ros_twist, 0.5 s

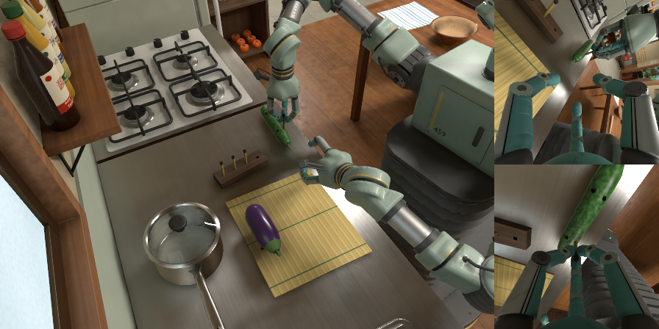R 371 -374 994, 0 0 -100, -98 21 0, 4, tips 0 -11 147, 9 4 147, -9 4 147. L 426 -166 1023, -18 -87 -47, -10 -46 88, 58, tips 0 37 147, 32 -19 147, -32 -18 147. Base. Camera 898 358 1770, -32 -60 -73, -83 55 -9

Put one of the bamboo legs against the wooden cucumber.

right_twist: {linear: {x: 0.000, y: 0.000, z: 0.000}, angular: {x: 0.00, y: 0.00, z: 0.00}}
right_gripper: {position: 0.024}
right_thumb: {thumb_x: 0.000, thumb_y: -0.025, thumb_z: 0.001}
right_index: {index_x: 0.027, index_y: 0.015, index_z: 0.001}
right_middle: {middle_x: -0.025, middle_y: 0.014, middle_z: 0.001}
left_twist: {linear: {x: 0.000, y: 0.000, z: 0.000}, angular: {x: 0.00, y: 0.00, z: 0.00}}
left_gripper: {position: 0.058}
left_thumb: {thumb_x: 0.000, thumb_y: 0.000, thumb_z: 0.000}
left_index: {index_x: 0.000, index_y: 0.000, index_z: 0.000}
left_middle: {middle_x: 0.000, middle_y: 0.000, middle_z: 0.000}
cmd_vel: {linear: {x: 0.000, y: 0.000}, angular: {z: 0.000}}
